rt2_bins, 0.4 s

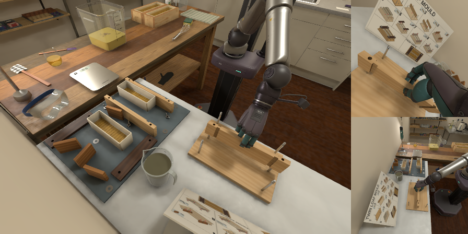R 639 302 119, 1 0 -100, 100 8 1, 13, tips 15 33 125, 23 62 125, 6 61 125, -10 43 56, -22 41 51. Base. Camera 1076 269 625, -55 -35 -76, -59 80 5

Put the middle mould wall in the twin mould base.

0 128 128 128 128 128 128 255 128 128 128 128 128 128 128 128 128 128 128 128 128 128 128 128 128 128
